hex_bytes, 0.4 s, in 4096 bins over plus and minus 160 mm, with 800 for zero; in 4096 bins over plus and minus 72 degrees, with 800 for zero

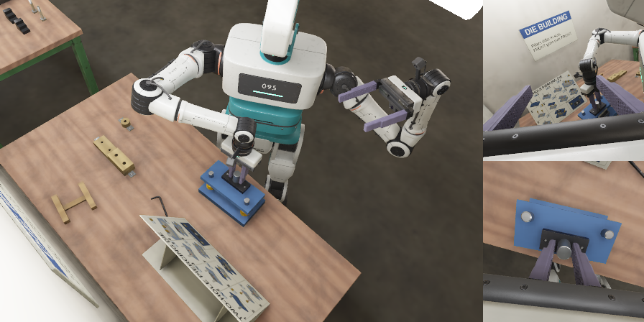R 67 1145 665, -3 100 -4, -82 0 57, 33. L 377 793 685, -93 15 -35, -31 22 92, 128. Base. Camera 1283, 6 84 54, 100 -7 0

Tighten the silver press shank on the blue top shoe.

8018018008097FB2B9BE1800800800800800800000800800800
